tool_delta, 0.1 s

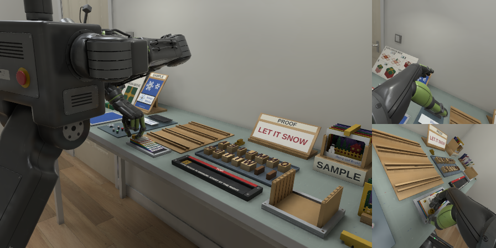R -185 367 1035, 0 100 0, 97 0 -25, 19, tips 15 30 124, 24 64 125, 6 64 125, -10 41 65, -21 39 59. L -262 55 1263, 86 51 8, -6 26 -96, 96, tips 15 12 123, 21 -106 124, 4 -106 125, -13 -107 122, -28 -104 102. Base. Camera 1229, 1 30 96, 100 -4 0

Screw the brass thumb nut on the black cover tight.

R500501500500500443501t500500500i500500500m500499500r500499500l500500500 L500500500500500500500
